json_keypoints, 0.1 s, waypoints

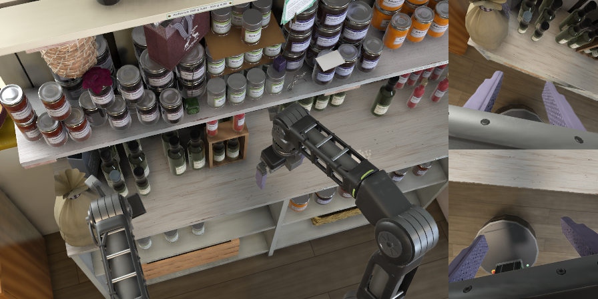R 469 -274 362, 0 0 -100, 0 -100 0, 110. L 567 119 426, 32 -14 -94, -17 -98 9, 61. Camera 59 194 1712, 36 -26 -90, -56 -83 1
{"right": {"points": [468.9, -274.0, 482.1, 469.2, -208.7, 362.3, 469.4, -338.7, 362.0]}, "left": {"points": [529.5, 136.5, 538.3, 560.5, 79.9, 429.4, 574.4, 159.1, 422.1]}}

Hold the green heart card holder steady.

{"right": {"points": [437.9, -304.0, 478.5, 437.9, -239.0, 358.5, 437.9, -369.0, 358.5]}, "left": {"points": [530.9, 107.9, 553.9, 571.4, 64.1, 447.3, 581.3, 109.0, 442.6]}}
